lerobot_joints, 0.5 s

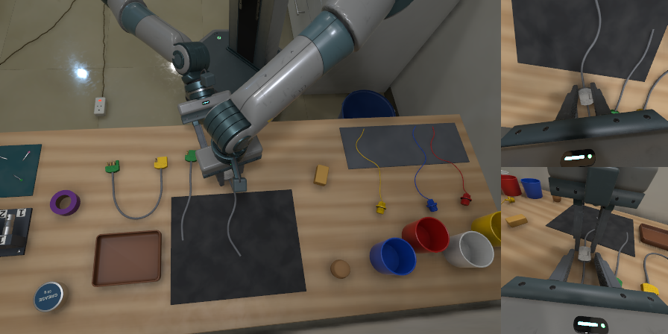R joints 73 -19 -79 70 -141 47 34, 614 459 819, 41 75 -51, 88 -48 0, 50. L joints -48 134 24 84 124 -65 75, 633 495 814, 0 0 -100, 88 -47 0, 31. Torso joints 505. Camera 820 653 1513, -33 -18 -93, -64 76 8
{"right_j1.pos": 72.7, "right_j2.pos": -19.2, "right_j3.pos": -78.6, "right_j4.pos": 70.0, "right_j5.pos": -140.7, "right_j6.pos": 46.8, "right_j7.pos": 33.9, "right_grip.pos": 39, "left_j1.pos": -48.1, "left_j2.pos": 134.0, "left_j3.pos": 24.5, "left_j4.pos": 83.8, "left_j5.pos": 124.5, "left_j6.pos": -64.6, "left_j7.pos": 75.5, "left_grip.pos": 24, "t1.pos": 505.0}

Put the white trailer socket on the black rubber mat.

{"right_j1.pos": 73.6, "right_j2.pos": -14.3, "right_j3.pos": -77.0, "right_j4.pos": 81.6, "right_j5.pos": -141.7, "right_j6.pos": 53.3, "right_j7.pos": 37.8, "right_grip.pos": 39, "left_j1.pos": -45.3, "left_j2.pos": 134.3, "left_j3.pos": 25.0, "left_j4.pos": 82.6, "left_j5.pos": 125.7, "left_j6.pos": -68.3, "left_j7.pos": 74.6, "left_grip.pos": 0, "t1.pos": 505.0}
